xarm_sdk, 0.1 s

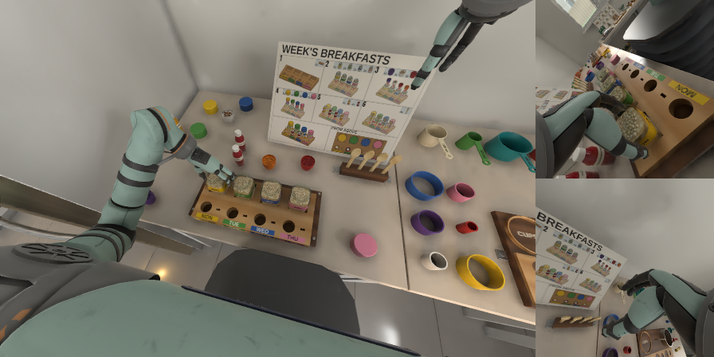R 488 -169 1145, 0 0 -100, 81 -58 0, 63, tips 12 1 105, 18 77 106, 3 77 105. L 352 234 871, -1 -1 -100, 2 100 -1, 64, tips 13 -1 104, 18 -78 105, 4 -78 105. Base. Head 13 52. Camera 143 17 1324, 47 14 -87, 22 -97 -3
right.set_servo_cartesian([487.8, -168.9, 1145.0, -179.7, 0.1, 54.4])
right.set_gripper_position(664)
right.move_thumb(12.2, 1.3, 104.7)
right.move_index(18.1, 76.7, 105.7)
right.move_middle(2.9, 77.0, 105.4)
left.set_servo_cartesian([351.6, 234.4, 870.9, -179.6, -0.4, 178.8])
left.set_gripper_position(680)
left.move_thumb(13.1, -0.6, 104.4)
left.move_index(18.1, -77.7, 105.3)
left.move_middle(3.5, -77.7, 105.4)
base.move(0.0, 0.0, 0.0)
head.move(13.0, 52.2)

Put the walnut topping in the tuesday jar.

right.set_servo_cartesian([487.7, -168.9, 1145.1, -179.8, 0.1, 54.4])
right.set_gripper_position(663)
right.move_thumb(12.3, 0.8, 104.7)
right.move_middle(3.0, 77.4, 105.4)
left.set_servo_cartesian([353.2, 234.6, 898.9, -179.6, -0.4, 179.3])
left.set_gripper_position(670)
left.move_thumb(13.2, -1.3, 104.5)
left.move_index(18.1, -77.0, 105.4)
left.move_middle(3.6, -77.3, 105.4)
